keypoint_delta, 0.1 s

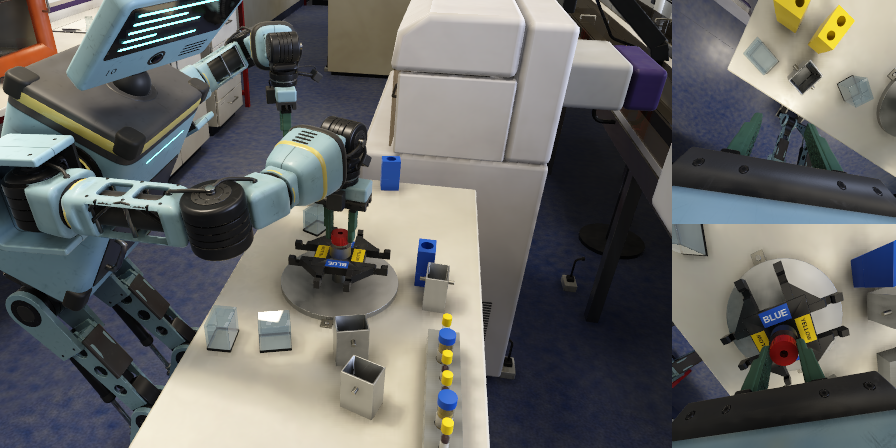R 17 601 956, 0 100 0, 95 0 -31, 35. L -121 533 1337, 0 100 0, 18 0 -98, 59. Base. Camera 727, 1 52 86, 100 -1 0

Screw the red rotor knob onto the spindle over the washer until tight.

R500500501521500514481500486 L500500500 B500500500
